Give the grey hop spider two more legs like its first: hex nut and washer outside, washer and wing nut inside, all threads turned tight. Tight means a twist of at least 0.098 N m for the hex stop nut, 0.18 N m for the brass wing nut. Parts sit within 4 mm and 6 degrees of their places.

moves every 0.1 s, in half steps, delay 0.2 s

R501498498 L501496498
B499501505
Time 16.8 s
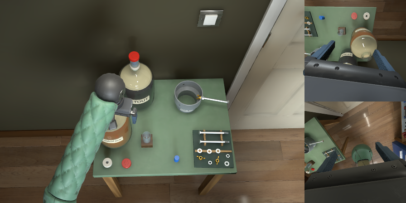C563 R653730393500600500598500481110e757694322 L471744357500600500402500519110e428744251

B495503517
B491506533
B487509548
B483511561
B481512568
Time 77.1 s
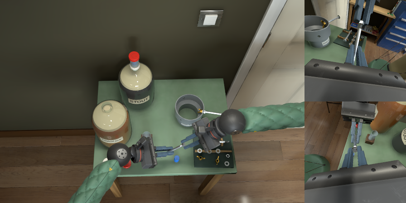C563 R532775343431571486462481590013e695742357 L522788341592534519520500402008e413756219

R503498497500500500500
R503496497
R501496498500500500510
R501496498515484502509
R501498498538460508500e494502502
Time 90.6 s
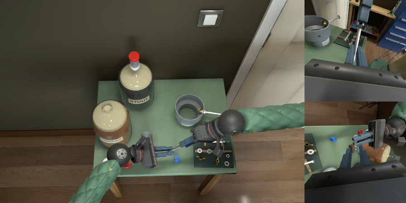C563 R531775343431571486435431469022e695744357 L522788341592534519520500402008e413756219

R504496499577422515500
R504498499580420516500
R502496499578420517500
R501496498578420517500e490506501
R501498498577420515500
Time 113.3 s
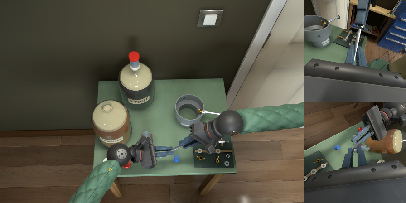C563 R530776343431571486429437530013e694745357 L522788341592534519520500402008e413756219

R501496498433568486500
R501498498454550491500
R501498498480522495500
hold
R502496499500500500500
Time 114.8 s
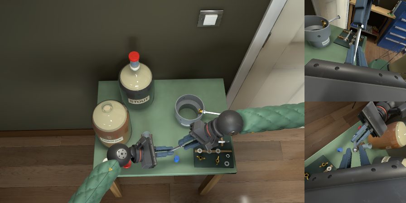C563 R530776343431571486428436527022e694745357 L522788341592534519520500402008e413755219

R501496498577420515500
R502496499578420517500
R504498499578420517500e494508500
R503496497578420517500
R501496498580418516500
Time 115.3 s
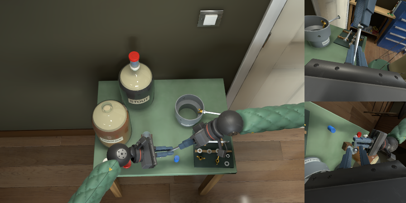C563 R530776343431571487454442433022e694745357 L522788341592534519520500402008e413756219

R501498498579420514500
R502496499577422515500e494502502
R503496497578420517500
R504498499578420517500
R503496497577420515500
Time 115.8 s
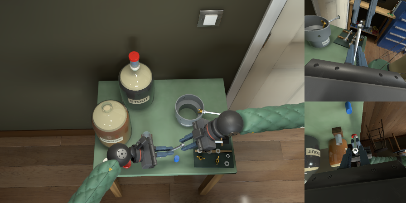C563 R530776343431571487524505403022e694745357 L522788341592534519520500402008e413756219

R501496498577422515500e494502502
R501496498578420517500
R502498499577420515500
R504498499579420514500
R501498498580418516500
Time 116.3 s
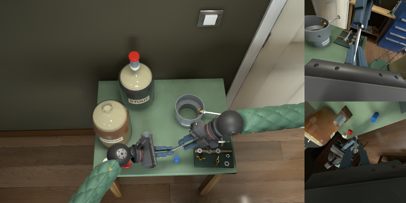C563 R530776342430571486570562466022e694745357 L522788341592534519520500402008e413756219

R501498498580418516500e496506501
R502496499577420515500
R504496499575424515500
R503498497569430513500
R501498498540458509478
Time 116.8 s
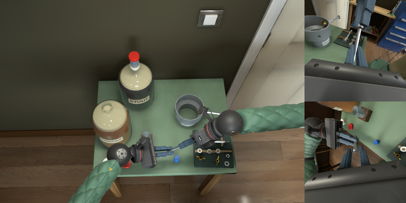C563 R530776343431571486550561561022e694745357 L522788341592534519520500402008e413756219

R501496498494506500500
R502498499454548491500e494498502
R502496499431570487500
R502496499423580485500
R504496499422580483500
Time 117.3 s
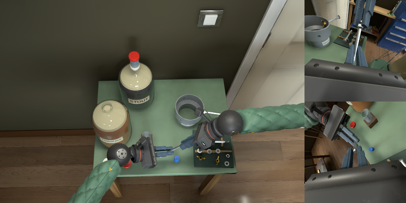C563 R530776342431571486537551578014e694746357 L522788341592534519520500402008e413756219

R504496499422580483500
R502498499423582485500
R502498499423580485500e496500501
R502498499423580485500
R502496499422582483500
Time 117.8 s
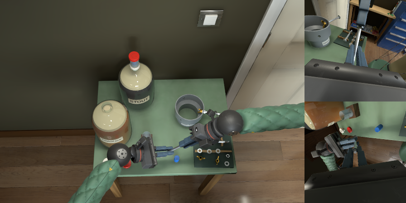C563 R530776342431571486572568488013e694746357 L522788341592534519520500402008e413756219

R501496498423580485500
R502498499423580485500
R504498499423582485500
R504496499423580485500e496498501
R502498499423580485500
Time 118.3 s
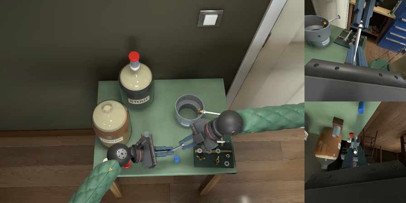C563 R530776342431571486539520410013e694746357 L522788341592535519520500402008e413756219

R502498499422582483500
R501498498422580483500
R504496499425580485500
R504498499423582485500e492502500
R504498499423580485500
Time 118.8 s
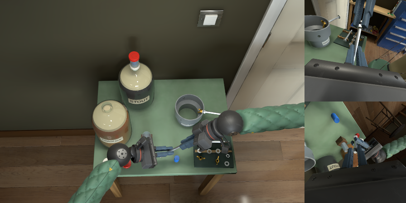C563 R530776342431571486469453417013e694745357 L522788341592534519520500402008e413756219

R501498498422580483500
R501498498422580483500e492504502
R501496498422580483500
R504498499423580485500
R504496499423582485500e496500501
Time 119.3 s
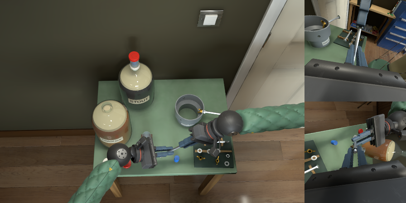C563 R530776342431571487428431503013e694745357 L522788341592534519520500402008e413756219

R504498499423580485500
R501496498429572485500
R501496498442558488500
R501496498469532494500
R502498499489512499500
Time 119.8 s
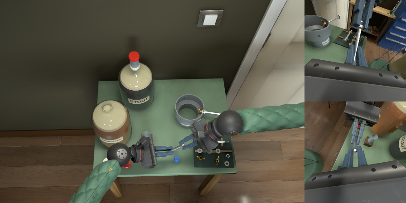C563 R530777342431571486454472584013e694745358 L522788341592534519520500402008e413756219

hold
hold
hold
R501496498524476505510
R501496498551450510509
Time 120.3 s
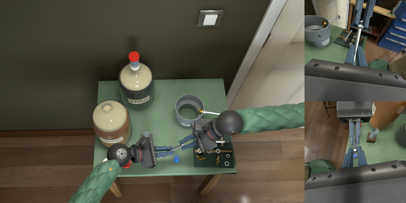C563 R530777343431571486466486593013e694745357 L522788341592534519520500402008e413756219

R503496497569432513500e496498501
R504498499575424513500
R502496499577422515500
R501498498577420515500
R501496498580418516500
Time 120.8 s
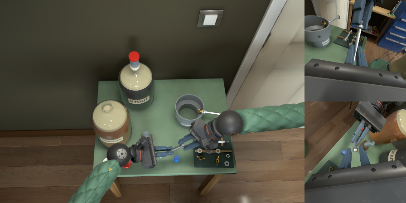C563 R530777343431571487432444548022e694744358 L522788341592534519520500402008e413756219

R501496498578420517500e498508501
R503498497578420517500
R504498499578420517500
R502498499580420516500
R502496499577422515500e494500502
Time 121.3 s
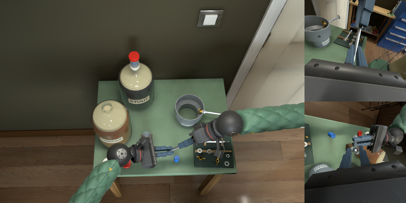C563 R530777342431571487443435450022e694745357 L522788341592534519520500402008e413756219

R501496498577420515500
R501496498577420515500
R501496498580420516500
R503496497580420516500
R503498497578420517500e492504500
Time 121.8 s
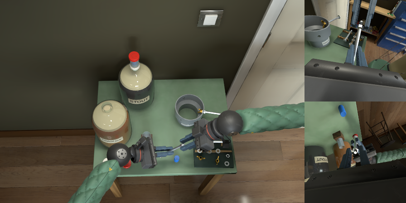C563 R530776342431571487507488401022e694745357 L522788341592534519520500402008e413756219

R501498498577420515500
R502496499577420515500
R502496499577420515500
R503498497578420517500
R503498497577422515500e496504501
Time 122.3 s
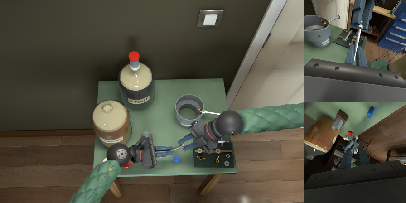C563 R530776342431571486565554447022e694745357 L522788341592534519520500402008e413756219

R503498497580420516500
R501496498580418516500
R501498498577420515500
R502496499577420515500e494502502
R502496499573424514500
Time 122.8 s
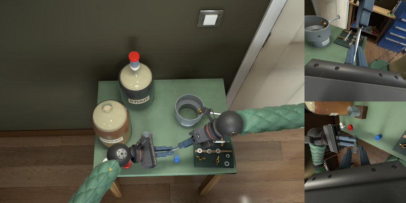C563 R530777342431571486560568542022e694746357 L522788341592534519520500402008e413756219

R502496499562436513478
R501498498522478504500
R503498497476526495500
R501496498442560488500
R501498498427574486500e496502501
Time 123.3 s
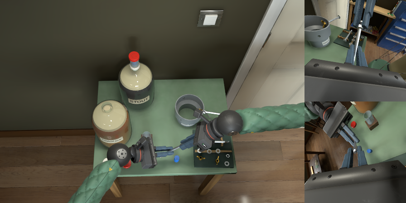C563 R530777342431571486527543586014e693746357 L522788341592534519520500402008e413756219

R501498498423580485500
R503496497423580485500
R503496497423580485500
R502496499421580486500
R502498499423580485500e496504501
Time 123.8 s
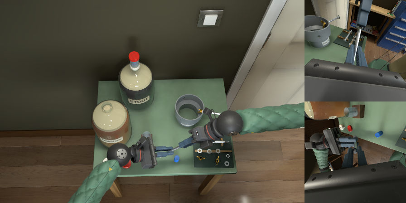C563 R530776342431571486570571511013e694745357 L522788341592534518520500402008e413756219

R501498498420582484500
R501496498423580485500
R501496498423580485500
R502498499421580486500e496500501
R502498499421582486500
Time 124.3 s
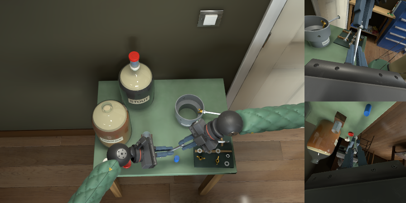C563 R530777342431571486552535422013e694745357 L522788341592534519520500402008e413756219

R503496497423580485500
R503496497424580483500
R502498499422580483500
R502498499423580485500
R501498498423582485500
